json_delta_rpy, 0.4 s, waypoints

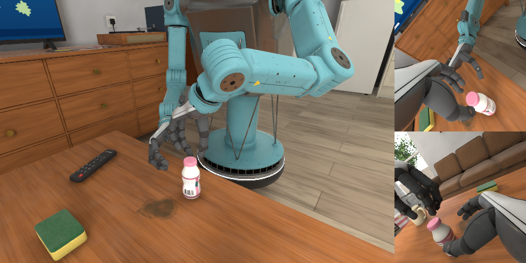R 598 123 524, 19 92 -34, 98 -21 0, 63, tips 15 8 124, 21 86 126, 4 86 125. L 610 184 581, 0 1 -100, 5 100 1, 48, tips 15 -16 124, 24 -78 125, 6 -78 125. Camera 941 481 837, -69 -58 -43, -63 78 -3

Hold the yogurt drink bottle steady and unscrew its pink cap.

{"right": {"position": {"x": 8.5, "y": 43.1, "z": -16.2}, "grip": 0.61, "thumb": {"thumb_x": 0.0, "thumb_y": 4.4, "thumb_z": 0.0}, "index": {"index_x": 0.0, "index_y": -2.5, "index_z": 0.0}, "middle": {"middle_x": 0.0, "middle_y": -3.5, "middle_z": 0.0}}, "left": {"position": {"x": -0.5, "y": -2.1, "z": -28.1}, "rotation": {"roll": 0.0, "pitch": -0.1, "yaw": 0.0}, "grip": 0.37, "thumb": {"thumb_x": 0.0, "thumb_y": -10.5, "thumb_z": -1.1}, "index": {"index_x": 0.0, "index_y": 6.6, "index_z": -1.2}, "middle": {"middle_x": 0.0, "middle_y": 6.6, "middle_z": -1.2}}}
